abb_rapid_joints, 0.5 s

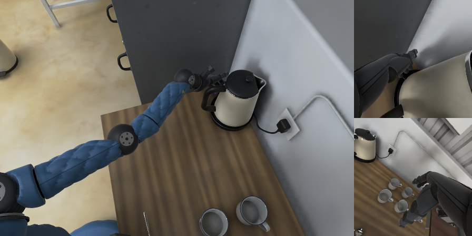R joints 132 13 -77 92 -96 102 -102, 510 2 387, 0 0 -100, 100 0 0, 96, tips 17 -13 122, 29 106 123, 6 107 125, -18 107 121. L joints 85 13 65 30 151 54 -133, 810 509 73, 63 -54 -57, -33 -84 43, 0, tips 67 -95 79, 27 -81 105, 6 -85 111, -16 -79 106. Torso joints 229. Camera 487 56 874, 12 44 -89, 96 -28 -1
T_ROB_R: MoveAbsJ [132.4,12.9,-76.5,92.5,-95.7,102.3,-101.8], vmax, fine, tool0;
T_ROB_R: g_MoveTo 96.0;
T_ROB_R: Set_thumb [16.8,-12.7,121.9];
T_ROB_R: Set_index [29.1,106.0,123.5];
T_ROB_R: Set_middle [5.6,107.0,124.6];
T_ROB_R: Set_ring [-18.0,106.8,121.1];
T_ROB_L: MoveAbsJ [85.3,13.2,65.3,30.2,151.3,53.7,-133.4], vmax, fine, tool0;
T_ROB_L: g_MoveTo 0.0;
T_ROB_L: Set_thumb [67.3,-94.9,79.1];
T_ROB_L: Set_index [27.3,-81.4,104.8];
T_ROB_L: Set_middle [5.6,-84.6,111.1];
T_ROB_L: Set_ring [-15.8,-79.4,105.7];
Set_torso [229.1];

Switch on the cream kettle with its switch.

T_ROB_R: MoveAbsJ [132.5,13.0,-76.5,92.4,-95.6,102.4,-101.8], vmax, fine, tool0;
T_ROB_L: MoveAbsJ [89.6,10.8,68.6,37.4,146.6,60.4,-135.8], vmax, fine, tool0;
T_ROB_L: Set_thumb [66.6,-95.7,79.2];
T_ROB_L: Set_index [27.3,-81.1,104.1];
T_ROB_L: Set_middle [5.6,-84.6,111.3];
T_ROB_L: Set_ring [-15.8,-79.5,105.9];
